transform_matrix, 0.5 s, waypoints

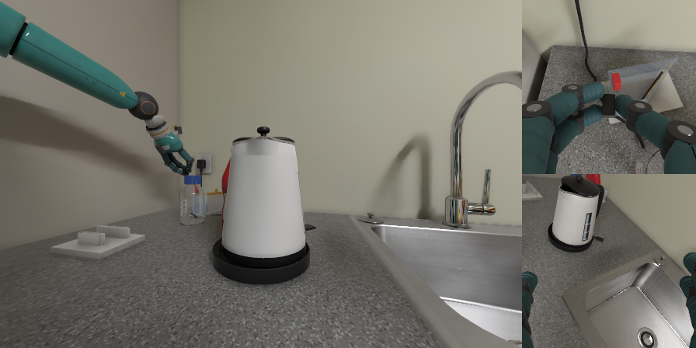R 403 -91 295, 27 87 -42, 93 -12 36, 126, tips 0 -75 146, 12 74 147, -12 74 147. L 412 708 171, 61 38 -70, 50 -87 -3, 8, tips 0 13 146, 12 -12 147, -12 -12 147. Base. Head 46 0. Camera 171 64 153, 70 72 0, 72 -70 0
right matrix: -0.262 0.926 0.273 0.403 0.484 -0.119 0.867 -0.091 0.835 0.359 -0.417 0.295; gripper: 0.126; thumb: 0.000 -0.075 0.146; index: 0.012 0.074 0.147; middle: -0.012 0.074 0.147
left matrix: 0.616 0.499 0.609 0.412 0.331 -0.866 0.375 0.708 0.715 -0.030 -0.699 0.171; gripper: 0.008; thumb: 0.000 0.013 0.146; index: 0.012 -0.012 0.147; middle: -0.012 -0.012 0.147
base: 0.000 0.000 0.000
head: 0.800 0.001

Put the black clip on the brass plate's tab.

right matrix: -0.262 0.926 0.273 0.403 0.484 -0.119 0.867 -0.090 0.835 0.359 -0.417 0.295
left matrix: 0.671 0.086 0.736 0.482 0.038 -0.996 0.081 0.692 0.740 -0.027 -0.672 0.151; gripper: 0.000; thumb: 0.000 0.009 0.145; index: 0.012 -0.009 0.146; middle: -0.012 -0.010 0.146
